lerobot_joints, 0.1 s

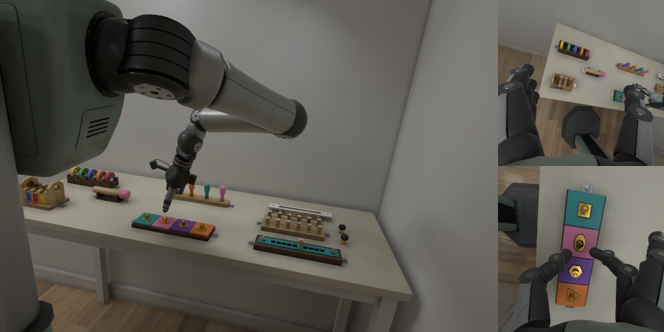R joints 66 47 -87 114 -66 -14 143, 431 -115 87, 2 31 -95, 99 12 6, 25, tips 0 -22 144, 23 95 135, 0 20 146, -23 95 135. L joints 45 122 -27 139 -46 15 -127, 432 383 439, 62 -18 -77, 2 -97 25, 126, tips 0 76 145, 23 -74 147, 0 -74 147, -23 -74 147. Torso joints 813. Base. Camera -411 -427 520, 95 6 -30, 9 -99 9
{"right_j1.pos": 65.6, "right_j2.pos": 46.6, "right_j3.pos": -86.8, "right_j4.pos": 113.8, "right_j5.pos": -65.8, "right_j6.pos": -13.8, "right_j7.pos": 142.8, "right_grip.pos": 20, "right_thumb_x.pos": 0.0, "right_thumb_y.pos": -22.2, "right_thumb_z.pos": 144.5, "right_index_x.pos": 23.0, "right_index_y.pos": 94.9, "right_index_z.pos": 135.4, "right_middle_x.pos": 0.0, "right_middle_y.pos": 20.4, "right_middle_z.pos": 146.4, "right_ring_x.pos": -23.0, "right_ring_y.pos": 95.4, "right_ring_z.pos": 135.1, "left_j1.pos": 44.9, "left_j2.pos": 122.1, "left_j3.pos": -27.2, "left_j4.pos": 139.5, "left_j5.pos": -46.1, "left_j6.pos": 14.7, "left_j7.pos": -126.6, "left_grip.pos": 100, "left_thumb_x.pos": 0.0, "left_thumb_y.pos": 75.8, "left_thumb_z.pos": 144.9, "left_index_x.pos": 23.0, "left_index_y.pos": -74.1, "left_index_z.pos": 146.5, "left_middle_x.pos": 0.0, "left_middle_y.pos": -74.1, "left_middle_z.pos": 146.5, "left_ring_x.pos": -23.0, "left_ring_y.pos": -74.1, "left_ring_z.pos": 146.5, "t1.pos": 813.1, "forward.pos": 0.0, "left.pos": 0.0, "turn_left.pos": 0.0}

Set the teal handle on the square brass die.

{"right_j1.pos": 68.2, "right_j2.pos": 47.1, "right_j3.pos": -85.4, "right_j4.pos": 116.4, "right_j5.pos": -68.8, "right_j6.pos": -11.7, "right_j7.pos": 146.1, "right_grip.pos": 20, "right_thumb_x.pos": 0.0, "right_thumb_y.pos": -22.7, "right_thumb_z.pos": 144.4, "right_index_x.pos": 23.0, "right_index_y.pos": 101.6, "right_index_z.pos": 129.9, "right_middle_x.pos": 0.0, "right_middle_y.pos": 21.0, "right_middle_z.pos": 146.6, "right_ring_x.pos": -23.0, "right_ring_y.pos": 102.4, "right_ring_z.pos": 129.5, "left_j1.pos": 44.8, "left_j2.pos": 122.1, "left_j3.pos": -27.3, "left_j4.pos": 139.5, "left_j5.pos": -46.1, "left_j6.pos": 14.6, "left_j7.pos": -126.7, "left_grip.pos": 100, "left_thumb_x.pos": 0.0, "left_thumb_y.pos": 75.8, "left_thumb_z.pos": 144.9, "left_index_x.pos": 23.0, "left_index_y.pos": -74.1, "left_index_z.pos": 146.5, "left_middle_x.pos": 0.0, "left_middle_y.pos": -74.1, "left_middle_z.pos": 146.5, "left_ring_x.pos": -23.0, "left_ring_y.pos": -74.1, "left_ring_z.pos": 146.5, "t1.pos": 813.6, "forward.pos": 0.0, "left.pos": 0.0, "turn_left.pos": 0.0}
